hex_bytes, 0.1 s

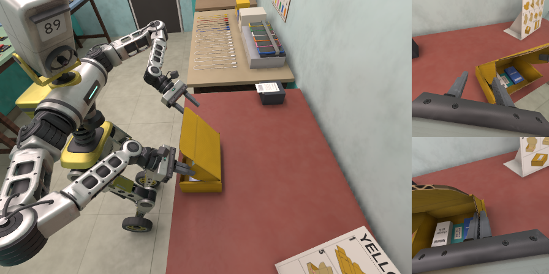R -89 582 335, 81 58 -1, -1 -1 -100, 2. L -92 543 606, 72 56 -40, -55 12 -82, 54. Base. Camera 731, -5 77 64, 100 7 0

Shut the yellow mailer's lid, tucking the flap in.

800800800800800800FFF7E77CB82E73B8A58FA814800800800
